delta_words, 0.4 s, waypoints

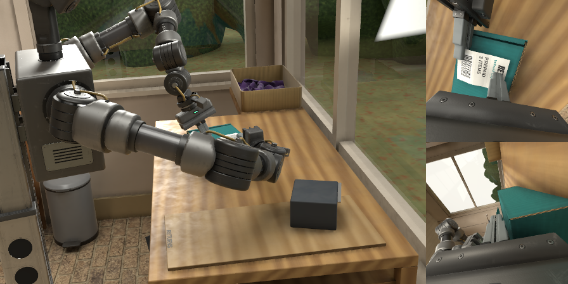R 53 598 1509, -34 5 94, 3 100 -4, 1. L -42 603 1506, 41 91 -7, -87 36 -34, 0. Base. Camera 697, -2 37 93, 100 6 0

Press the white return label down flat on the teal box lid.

R right 6 up 6 near 16 tipnear 2 cw 4 tipright 1 open 12 L down 4 tipaway 0 B500500500
